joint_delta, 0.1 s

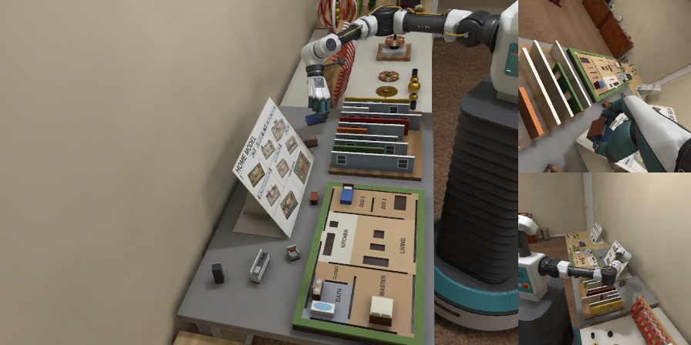R joints 4 86 90 118 -63 -68, 437 -513 180, 18 -4 -98, 54 84 7, 30, tips 16 22 124, 24 68 126, 7 68 125, -10 43 56, -22 42 51. Torso joints 331. Base. Camera 1506 424 1078, -49 -61 -62, -71 69 -12

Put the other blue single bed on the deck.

R517480554498462473485t502524493i498487496m499489496r500500501l500500500 B500500500
